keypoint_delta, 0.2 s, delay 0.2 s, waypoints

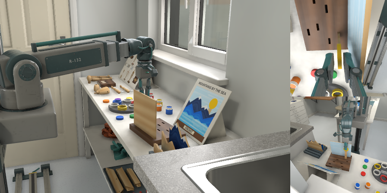R -1 384 1320, 0 100 0, -88 0 -48, 16. Camera 562, 0 28 96, 100 0 0

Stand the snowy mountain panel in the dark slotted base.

R511410480503500503493500497
